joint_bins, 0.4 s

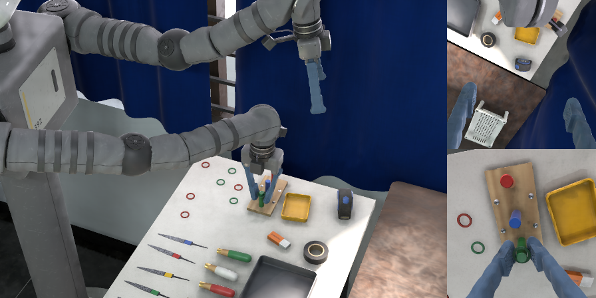R joints 76 -17 -84 32 -137 102 -66, 610 128 49, 0 0 -100, 99 -12 0, 17. L joints 93 -17 37 41 78 149 122, 731 176 382, 20 -3 -98, -19 98 -7, 124. Camera 951 -1208 1458, -23 70 -67, 96 29 -2

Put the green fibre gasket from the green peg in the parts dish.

140 129 128 131 132 136 126 34 128 128 128 128 128 128 128 255
